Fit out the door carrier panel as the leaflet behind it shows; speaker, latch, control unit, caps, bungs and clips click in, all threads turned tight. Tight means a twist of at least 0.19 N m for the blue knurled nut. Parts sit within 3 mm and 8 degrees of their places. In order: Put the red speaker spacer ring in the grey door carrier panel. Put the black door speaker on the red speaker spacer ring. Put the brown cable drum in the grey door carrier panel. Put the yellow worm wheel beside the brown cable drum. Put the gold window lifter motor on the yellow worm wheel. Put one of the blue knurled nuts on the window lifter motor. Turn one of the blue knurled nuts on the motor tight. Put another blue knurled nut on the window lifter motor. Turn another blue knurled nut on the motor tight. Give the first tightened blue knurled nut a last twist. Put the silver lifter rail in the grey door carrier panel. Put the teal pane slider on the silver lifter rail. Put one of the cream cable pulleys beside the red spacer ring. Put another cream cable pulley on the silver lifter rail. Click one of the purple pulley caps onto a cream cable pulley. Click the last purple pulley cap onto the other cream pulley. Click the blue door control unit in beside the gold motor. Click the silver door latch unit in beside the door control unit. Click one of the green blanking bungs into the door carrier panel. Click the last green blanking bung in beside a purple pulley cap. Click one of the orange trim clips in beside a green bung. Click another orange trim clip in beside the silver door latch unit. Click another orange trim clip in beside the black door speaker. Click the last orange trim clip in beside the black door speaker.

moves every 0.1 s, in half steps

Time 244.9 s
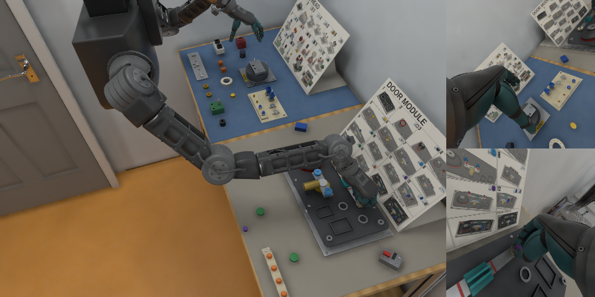C550 R591756404506600498572494431008t516535623i524558625m506558625r490542556e479710410 L505710568500600499400500509096t515512623i521394624m504394625r487393622e419713612

hold
Rt501504499i499497499m500498499
R500498500t500499500i500500501m500499500
Rt500498500i500502500m500502500
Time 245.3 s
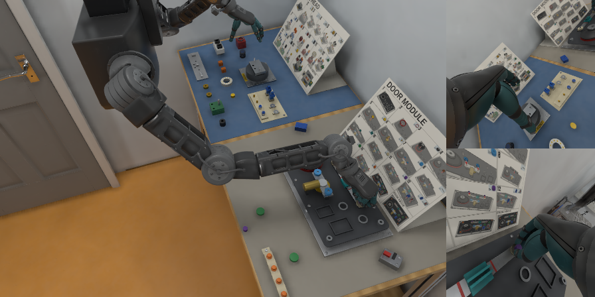C550 R591756404506600498572494431009t516534624i524559625m506558625r490542556e479710410 L505710568500600499400500509096t515512623i521394624m504394625r487393622e419713612

R500498500t500496500i500504500m500505500
R500492500502500502500t500494500i500506499m500508500r500499502
R502486502502500506500t499494500i500507500m500508500r500499505
R504482502502500508500t499497500i500504500m500504500r500498507
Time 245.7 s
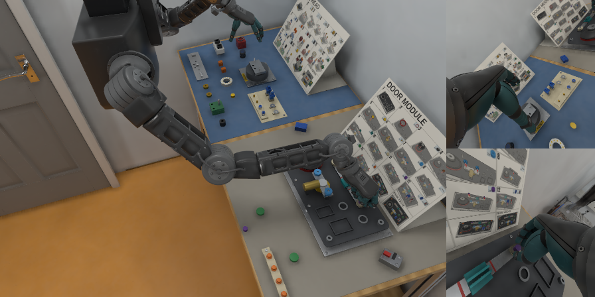C550 R591754404504600499572496431022t516528624i524565625m506565625r490541558e480709410 L505710568500600499400500509096t515512623i521394624m504394625r487393622e419713612

R502484502504500508500t499499501
R500488500m500500501r500499505
Rr500500503
R500500500500500502500
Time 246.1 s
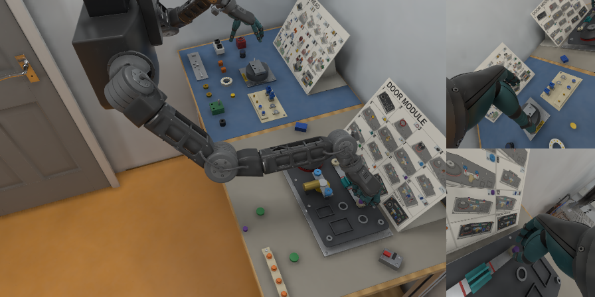C550 R591752405501600500572500431025t515527625i524566625m507567625r490540565e482707410 L505710568500600499400500509096t515512623i521394624m504394625r487393622e419713612

hold
hold
R500502500t500506500i500497501m500494500
hold
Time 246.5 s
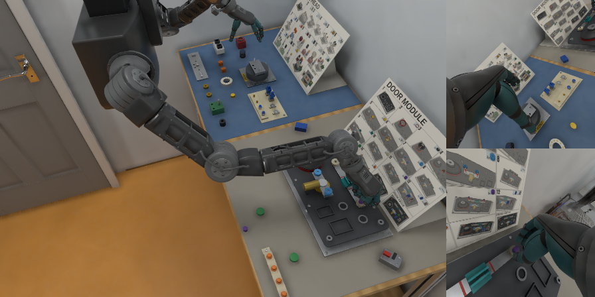C550 R591752405500600500572500431023t515528625i524566625m507566626r490540566e482707410 L505710568500600499400500509096t515512623i521394624m504394625r487393622e419713612

R500502500t500506499i500496500m500494499
Rt500506500i500494500m500494500
Ri500494500m500495500
Ri500494500
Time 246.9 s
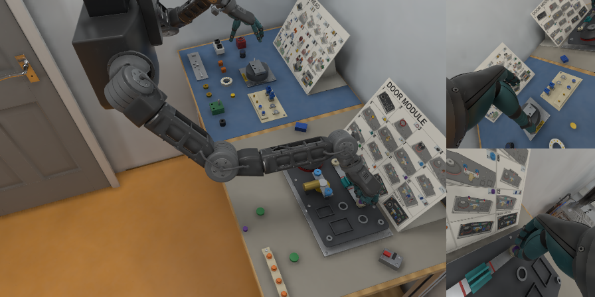C550 R591752405500600500572500431008t515536625i524560626m507558626r490540566e482707411 L505710568500600499400500509096t515512623i521394624m504394625r487393622e419713612

R500504500t500504499i499497499m500497499
R500508500t500501500m500499500
R498514502i500499500
R496520502t500499500m500501500
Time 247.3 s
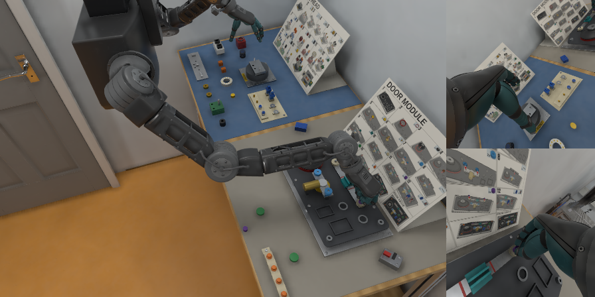C550 R591753405500600500572500431003t515538625i523557625m506555625r490540566e482707411 L505710568500600499400500509096t515512623i521394624m504394625r487393622e419713612

R494526504
R492530506
R490528509m500504503
hold
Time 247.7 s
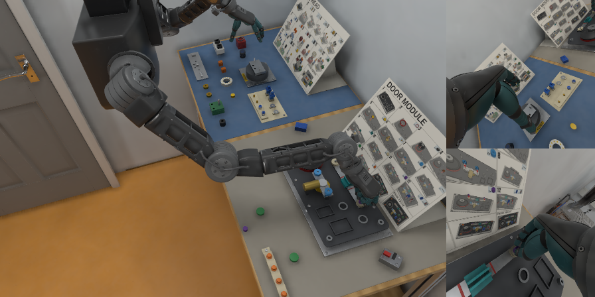C550 R592754404501600500572499431003t515537624i524556626m506554622r490540566e481707411 L505710568500600499400500509096t515512623i521394624m504394625r487393622e419713612

R490516507m500505504
R492506504m500506505
R494498502
R498492500m501505504e501494490
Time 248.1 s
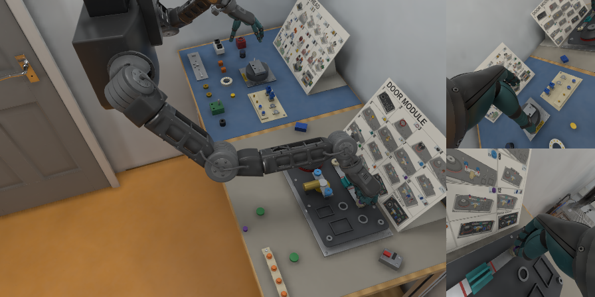C550 R591753405500600500572500431004t515537624i524556626m506556625r490540566e482707411 L505710568500600499400500509096t515512623i521394624m504394625r487393622e419713612

R500492498500500500500m501505503e501494490
Rt500494500i500506500m501510502
R500496500t500490500i500511500m500511499
Rt500490500m500506498
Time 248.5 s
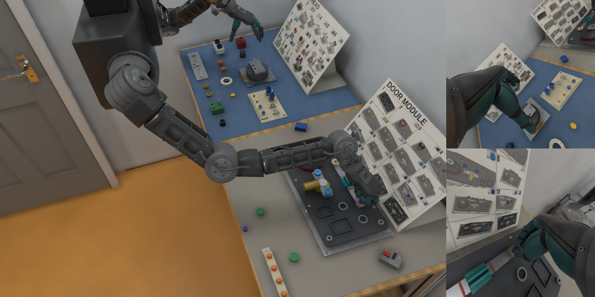C550 R591752405500600500572500431015t515533624i524561625m507565628r490540566e482707410 L505710568500600499400500509096t515512623i521394624m504394625r487393622e419713612

R500498500
Rm500499499
hold
hold
hold
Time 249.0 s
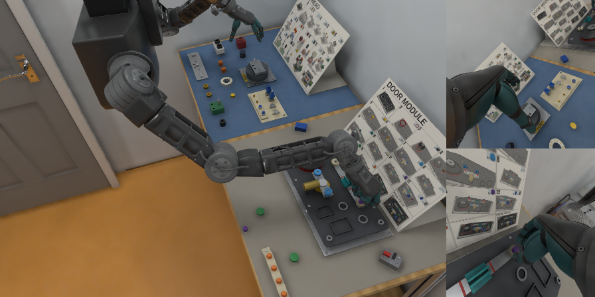C550 R591752405500600500572500431025t515527624i524567626m507567626r490540566e482707409 L505710568500600499400500509096t515512623i521394624m504394625r487393622e419713612

R490482499500498500500t500499500i500501500m500501500
R474466496500496500500
R445468489500492500500
R417484487500486502500
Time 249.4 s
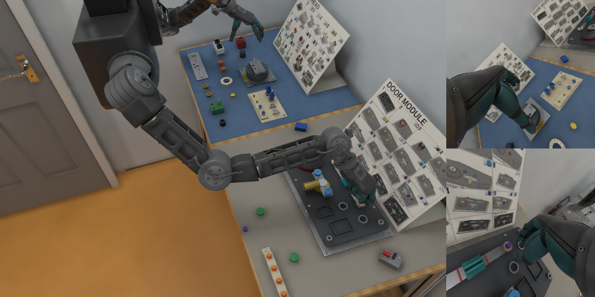C550 R584747403501600500575500434027t515526624i524568626m507568626r490540566e477709405 L505710568500600499400500509096t515512623i521394624m504394625r487393622e419713612

R397502484500484502500
R391512482500482500500
R391522482500482500500
R391526482500482502500
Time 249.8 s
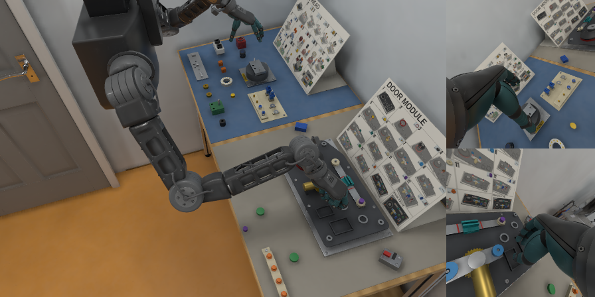C550 R562749400501600500583499444027t515526624i524568626m507568626r490540566e456717392 L505710568500600499400500509096t515512623i521394624m504394625r487393622e419713612

R391528482500484502500
R391526482500484502500e386490443
R391528482502482502500
R391528482502482502500
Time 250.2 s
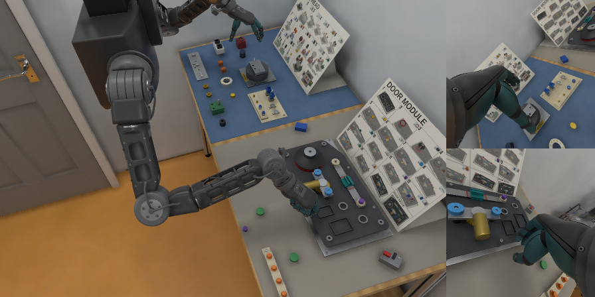C550 R539755396500600501589500454027t515526624i524568626m507568626r490540566e433716381 L505710568500600499400500509096t515512623i521394624m504394625r487393622e418713612

R391528482500482500500
R391528482500484500500
R391528482500484500500
R393528482500484502500
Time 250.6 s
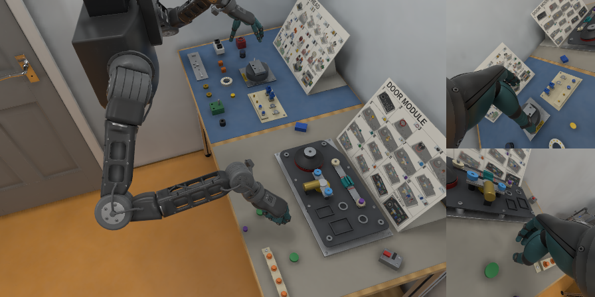C550 R517760393500600501594500465027t515526624i524568626m507568626r490540566e409709375 L505710568500600499400500509096t515512623i521394624m504394625r487393622e418713612

R395528482500482502500
R399526484500484502500e402446498
R417520487500488500500e420452501
R439516492500490500500
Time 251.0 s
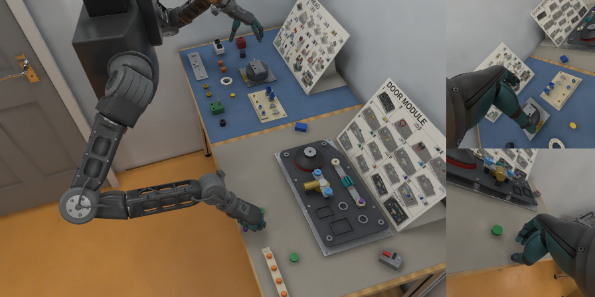C550 R499765390500600500597500475027t515526624i524568626m507568626r490540566e389699375 L505710568500600499400500509096t515512623i521394624m504394625r487393622e419713612

R470508494
hold
R500500500
hold
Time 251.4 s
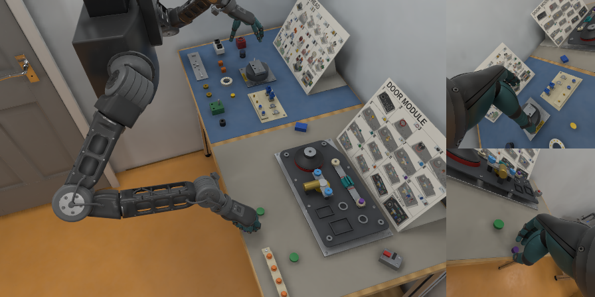C550 R496766389500600501597500476027t515526624i524568626m507568626r490540566e386697375 L505710568500600499400500509096t515512623i521394624m504394625r487393622e419713612

R500502500
R500508500
R500516500t500505500i500494500m500494500
R500520502
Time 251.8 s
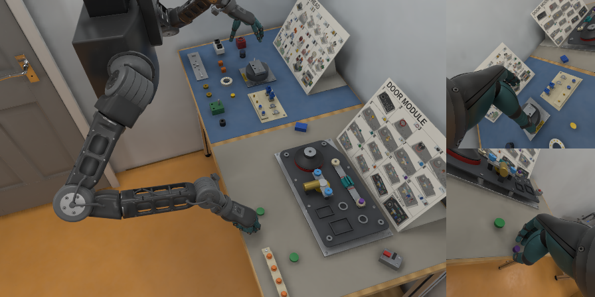C550 R496768390500600500597500476023t515528624i524565626m507565626r490540566e386697376 L505710568500600499400500509096t515512623i521394624m504394625r487393622e419713612

R500520502i500494500m500494500
R500512500t500504500i500494499m500494499
Rt500503500i500494499m500494499
Rt500504500i500495500m500494500
